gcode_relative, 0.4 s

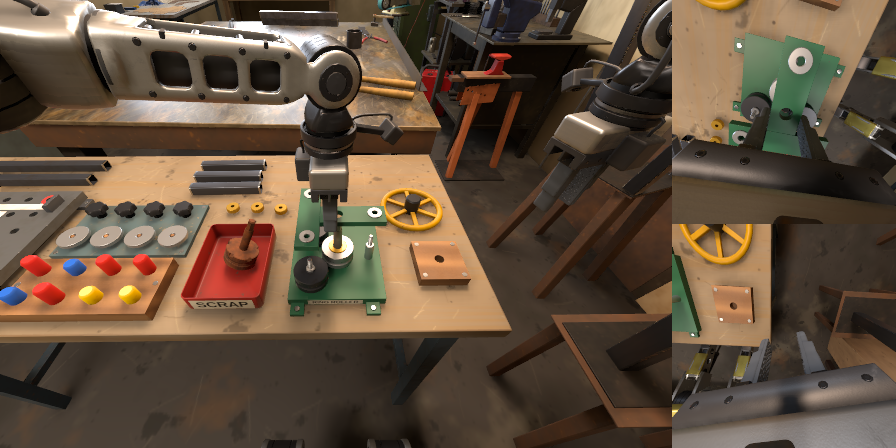R 419 -324 981, 0 0 -100, 29 -96 0, 36. L 435 9 933, 0 0 -100, -100 -1 0, 38. Base. Head 0 46. Camera 121 0 1233, 70 0 -72, 0 -100 0

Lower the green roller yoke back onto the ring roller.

T2 G91 G1 X0.4 Y-0.2 Z-8.7 A0.0 B0.0 C0.0 S27.6
